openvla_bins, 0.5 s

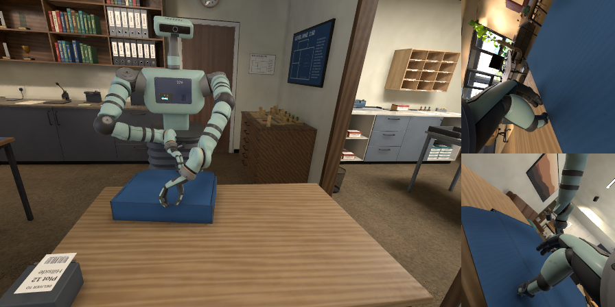R -248 80 1068, 14 99 0, 45 -7 -89, 70, tips 12 -2 104, 18 80 105, 4 80 105. L -217 189 828, -3 100 4, 99 2 15, 20, tips 13 -28 102, 17 -58 104, 4 -64 104. Base. Camera 566, 5 -94 -35

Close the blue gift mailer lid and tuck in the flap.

128 121 127 131 113 129 201 128 128 128 128 128 128 128 128 128 118 123 123 128 135 129 215 128 147 128 129 113 128 128 116 128 128 128 128
